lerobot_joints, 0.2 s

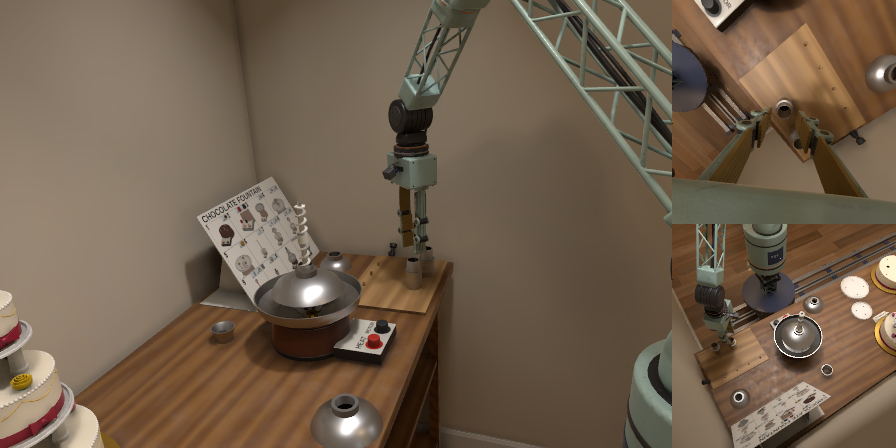R joints 45 42 100 1 39 90, 594 -554 147, 0 1 -100, 71 -71 -1, 50. Torso joints 103. Camera 286 708 665, 37 -87 -33, -93 -36 -7
{"j1.pos": 44.6, "j2.pos": 41.7, "j3.pos": 100.0, "j4.pos": 0.6, "j5.pos": 38.7, "j6.pos": 89.9, "grip.pos": 29, "t1.pos": 102.6}

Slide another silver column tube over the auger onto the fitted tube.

{"j1.pos": 44.5, "j2.pos": 42.0, "j3.pos": 100.3, "j4.pos": 0.1, "j5.pos": 37.7, "j6.pos": 90.4, "grip.pos": 29, "t1.pos": 102.6}
